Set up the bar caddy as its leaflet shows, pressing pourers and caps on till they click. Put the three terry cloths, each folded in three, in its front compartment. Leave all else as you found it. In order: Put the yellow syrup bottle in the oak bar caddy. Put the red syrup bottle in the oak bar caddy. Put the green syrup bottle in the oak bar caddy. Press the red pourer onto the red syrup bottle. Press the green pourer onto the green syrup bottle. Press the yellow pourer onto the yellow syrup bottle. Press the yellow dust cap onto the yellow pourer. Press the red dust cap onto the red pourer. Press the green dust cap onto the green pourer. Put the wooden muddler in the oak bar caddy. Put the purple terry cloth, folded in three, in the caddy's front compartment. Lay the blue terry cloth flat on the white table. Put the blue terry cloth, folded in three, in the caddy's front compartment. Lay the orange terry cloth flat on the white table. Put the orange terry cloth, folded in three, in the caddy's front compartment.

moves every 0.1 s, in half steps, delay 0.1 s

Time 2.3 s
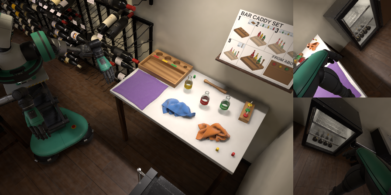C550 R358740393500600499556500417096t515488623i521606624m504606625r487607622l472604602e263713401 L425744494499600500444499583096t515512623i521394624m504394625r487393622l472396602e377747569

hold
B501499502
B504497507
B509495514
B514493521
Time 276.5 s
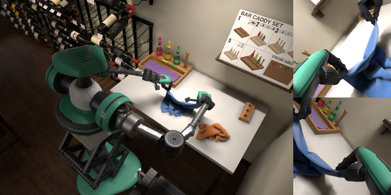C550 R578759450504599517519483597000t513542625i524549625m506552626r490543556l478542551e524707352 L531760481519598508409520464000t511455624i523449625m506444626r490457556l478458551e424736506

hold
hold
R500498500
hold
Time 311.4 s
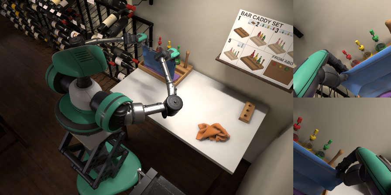C550 R541735528524593529559462571000t515535625i525549626m506551626r490543556l478541551e529719415 L495735566523593529441537428000t516463625i525449626m506448626r490457556l478458551e383707533

R507528510 L507528510
R512528514 L513528516
R516526519e496500513 L517524520
R521524523 L518524522
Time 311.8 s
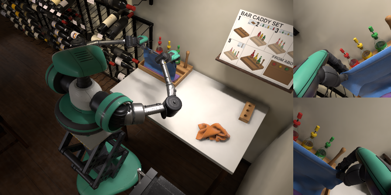C550 R543741531524593529559462571000t515535625i525549626m506551626r490543556l478541551e528721416 L497741569524593529441538429000t516463625i525449626m506448626r490457556l478458551e384709533

R522522525 L519524524
R521524523 L520526526e522504495
R520526521 L519526524
R518526522 L518526522
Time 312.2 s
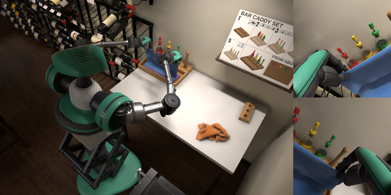C550 R547747536524593529559462571000t515535625i525549626m506551626r490543556l478541551e527722419 L501747574524593529441537429000t516463625i525449626m506448626r490457556l478458551e389711532

R518528522 L519526524
R518526522 L519526524
R520526521 L518526522
R520524521 L516526523
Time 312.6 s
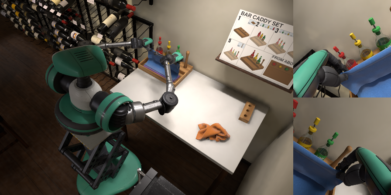C550 R551753541524593529559462571000t515535625i525549626m506551626r490543556l478541551e524723424 L505753579524593529441537429000t516463625i525449626m506448626r490457556l478458551e394713531

R518524522 L517524520
R517522520 L517522520
R516522519 L515522519
R515520517 L514520518
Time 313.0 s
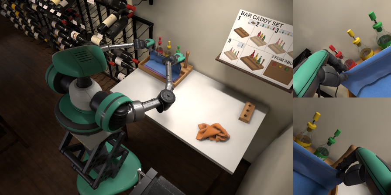C550 R555758545524593529559463571000t515535625i525549626m506551626r490543556l478541551e521724429 L509758584524593529441538429000t516463625i525449626m506448626r490457556l478458551e400716528

R515518515 L514518518
R512514514 L513514516
R511512512 L510512511
L505508506
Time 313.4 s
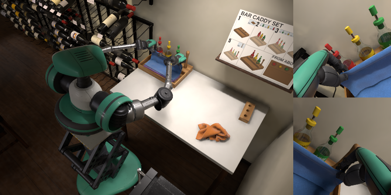C550 R558762549524593529559463571000t515535625i525549626m506551626r490543556l478541551e518724433 L512762587524593529441538429000t516463625i525449626m506448626r490457556l478458551e406717526

hold
hold
hold
R500500500
R498500496 L496498497
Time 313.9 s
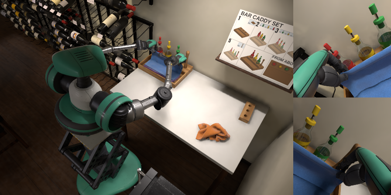C550 R559762549524593529559462571000t515535625i525549626m506551626r490543556l478541551e517724434 L513762588524592530441538429000t516463625i525449626m506448626r490457556l478458551e407718525

R494498492502500499500 L492496493499500498500
R491496487 L489494488501500497500
R487496484501500497500 L488496486
R486498482503500496500 L485498485501500497500e474496511
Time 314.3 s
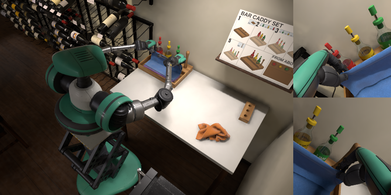C550 R557762548525592530559461571000t515535625i525549626m506551626r490543556l478541551e518725432 L511762586525592530441539429000t516463625i525449626m506448626r490457556l478458551e404718526

R486504482i492479489 L485502483501500497500
R485508481502500499500e515506477 L484506481502500499500
R485510481 L484512481502500499500
R484512481502500499500 L484512481502500499500
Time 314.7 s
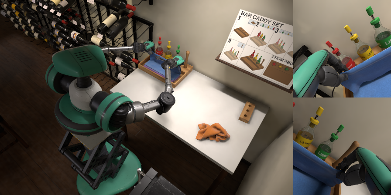C550 R554763544526591531558459570000t515535625i524550626m506551626r490543556l478541551e521727427 L508763582526591531442540429000t516463625i525449626m506448626r490457556l478458551e399718528

R483512480 L484512481502500499500
R483514480502500499500 L483514480502500499500
R485518481501500497500 L484516481504500498500
R486520482501500497500 L485518483
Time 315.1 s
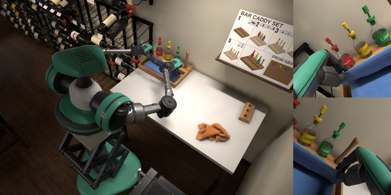C550 R551766540527591533558458569000t515535625i524550626m506551626r490543556l478541551e523730422 L505766578527591532442542430000t516463625i525449626m506448626r490457556l478458551e394721530

R487522484502500499500 L485522485502500499500
R488520486502500499500 L488520486502500499500
R490522485502500499500 L489522488501500497500
R492522488504500498500 L490522489501500497500
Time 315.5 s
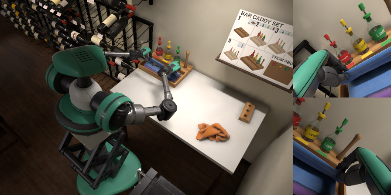C550 R548770537528590534558456569000t515535625i524550626m506551626r490543556l478541551e523733419 L502770575528590534443544431000t516463625i525449626m506448626r490457556l478458551e390724530

R493524490 L493522490504500498500e493506499
R494522492501500497500 L494522492
R495520494501500497500 L495520494502500499500
R497518495 L495520496502500499500
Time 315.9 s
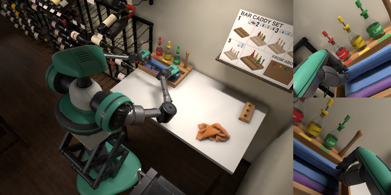C550 R546775535529589535557454568000t515535625i524550626m506551626r490543556l478541551e523736416 L500775573529589535443546431000t516463625i525449626m506448626r490457556l478458551e389725529

R498516496502500499500 L496516497
R498514496502500499500 L496512497
L499506498
L500500500
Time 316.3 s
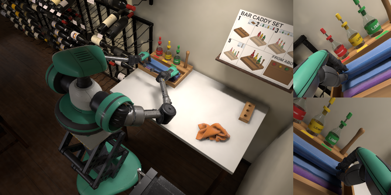C550 R546779534530588536557453568000t515535625i524550626m506551626r490543556l478541551e522738415 L500778572530589536444546432000t516463625i525449626m506448626r490457556l478458551e388728529

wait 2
R499500498t505539481i493482491m498482489r500499501 L497500499t504460479i493520491m499518489r500500501
R498500496t502522491i497495497m499495495r500499502l500499501 L496500497t502478490i497505497m500506494r501502503l501502502
Rt500501498i500509500m500509499r500499505l501498506 Lt500500498i500492499m501492498r500501505l501502506
R498500496t500493500i499514500m500514500r500498506l500498505 L497500499t499508499i500486500m500487500r500501505l501502507
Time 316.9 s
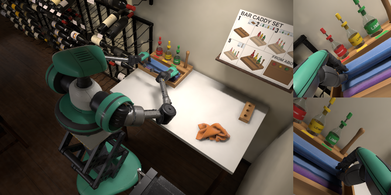C550 R546779534530588536556453568001t515536625i525551626m506552626r490542557l478541551e522738415 L500778572530589536444546432000t516463625i524449626m506447626r490458557l478459552e388728529

Rt500490500i499516500m500513500r500499504 L497500499t499510500i499490498m500487501r500501504
R499498498i499510499r500500502l500500502 L498498496t499510500i499489498r500500502l500501502
R499496498t500497500i500503499m500502500r500500502 L501496497t500504500i500496500m500498500r500500502l500500502
R499492498i500498500l501500502e504490500 L499492498i500499501m500501500r500500502
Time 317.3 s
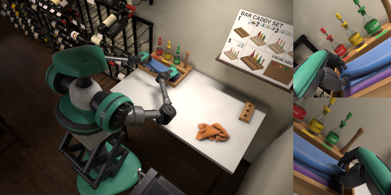C550 R546779533530588536556453568024t515528624i524567626m506566625r490541562l478539557e522738415 L499778572530589536444546432022t515472624i523436625m506433625r490459563l479461558e388728529

R497484499m500499500r500500502 L496484497t500499500r500500502
R495474498m500499500r500500502l500500502 L495474496r500500502
R491468491 L494468492r500501501
R490464485r500499501l500500501 L490462485r500501501
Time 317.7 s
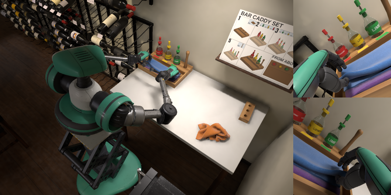C550 R545776533530588536557453568023t515528624i524565626m506566625r490541565l479539559e523736414 L499775572530589536444546432023t515472624i524435626m506434625r490459565l479461560e387727529

R490462480496500502500 L487464480496502502500
R494462476494500505500 L488464477494502505500
R498464470490500507500 L491464473492502506500
R503468462490500507500 L493466470492502506500e495474507
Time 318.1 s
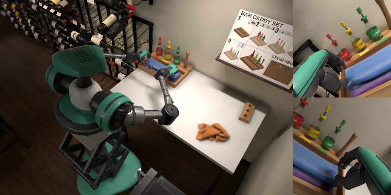C550 R543768529529589534557455569023t515528624i524565626m506565625r490540566l478539560e525734411 L496768568529590534443544431022t515472624i523435626m506434625r490460566l479461560e383723531

R506470456491498509500 L496470466493502508500
R511472452493498508500 L496474466493502508500
R514476450492500506500e517474459 L498478465492502506500
R515482451492500506500e515474460 L498482465492502506500
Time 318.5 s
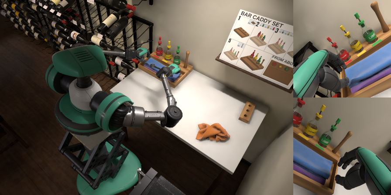C550 R544762520524593529559463571023t515528624i524565626m506565625r490540566l478539560e529729404 L495762561524593529440538430022t515472624i523435626m506434625r490460566l479461560e382719532

R517486455494500505500 L499486467494502505500
R515490460496500505500 L501492472496502505500
R509496475 L501496481
hold
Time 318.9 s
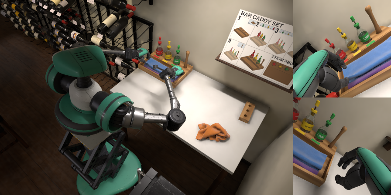C550 R548759510520595525560468573023t515528624i524565626m506565625r490540566l478539560e532725396 L495759554521595524437532429022t515472624i523435626m506434625r490460566l479461560e383717532

R500498500498500501500
hold
hold
R503498485498508501500t500497500i500503500m500503500
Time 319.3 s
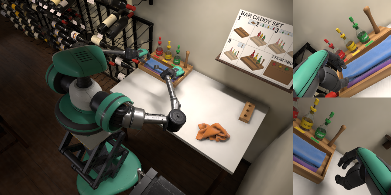C550 R548759509520595524561469573023t515528624i524565626m506565625r490540566l478539560e532725395 L495759553521595524437532429022t515472624i523435626m506434625r490460566l479461560e383717532

R510498468497514504500t500495500i500505500m500505500
R514496457497520504500t500496500
R516496453497522504500
R516496449497524504500
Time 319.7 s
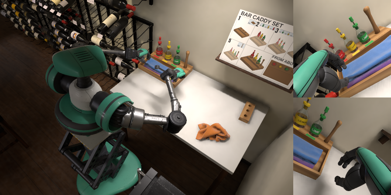C550 R550758503520596521568471568031t515524624i524569626m506570625r490540566l478539560e532724392 L495759553521595524437532429022t515472624i523435626m506434625r490460566l479461560e383717532

R518498443497526506500
R521498440495530507500
R521498437495530507500
R522498434494532505500
